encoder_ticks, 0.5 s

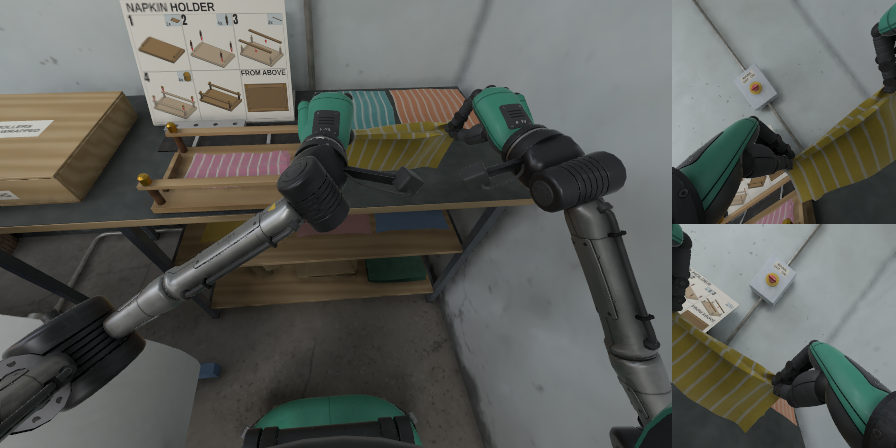R joints 7 30 4 132 18 -45 16, 552 -248 199, 71 8 -70, 70 9 71, 0, tips 16 39 125, 25 47 124, 4 47 126, -10 43 56, -22 42 51. L joints 46 17 -57 118 -25 -74 58, 547 -44 200, 70 -11 -71, -70 8 -71, 0, tips 13 -41 126, 23 -52 126, 3 -52 126, -10 -43 56, -22 -42 51. Torso joints 225. Base. Head -4 44. Camera 144 -6 468, 61 -5 -79, -7 -100 1
2128,2392,2092,3548,2252,1531,2233,0,16,39,125,25,47,124,4,47,126,-10,43,56,-22,42,51,2572,2242,1395,3393,1767,1209,2710,0,13,-41,126,23,-52,126,3,-52,126,-10,-43,56,-22,-42,51,225,0,0,2048,2003,2549

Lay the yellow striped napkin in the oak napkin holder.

2004,2393,2149,3594,2267,1593,2221,0,18,63,115,20,37,121,5,36,120,-11,43,56,-21,41,51,2524,2240,1353,3421,1697,1189,2733,0,18,-70,115,20,-39,121,5,-40,120,-10,-43,56,-21,-41,51,225,0,0,2048,2003,2549
